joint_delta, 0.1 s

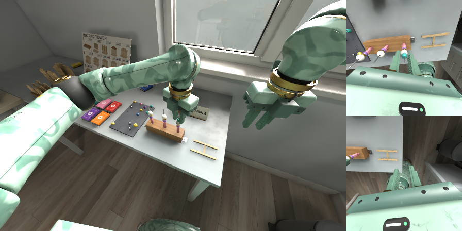R joints 136 47 -108 121 -100 102 -142, 440 -188 212, 0 1 -100, 0 -100 -1, 26. L joints 96 16 -75 98 130 -129 92, 493 31 138, 1 0 -100, -57 -82 0, 21. Torso joints 205. Base. Camera 205 11 476, 66 9 -74, 14 -99 0

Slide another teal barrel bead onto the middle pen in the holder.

R499500500500500500500500 L502499503498507493504507 B500500500
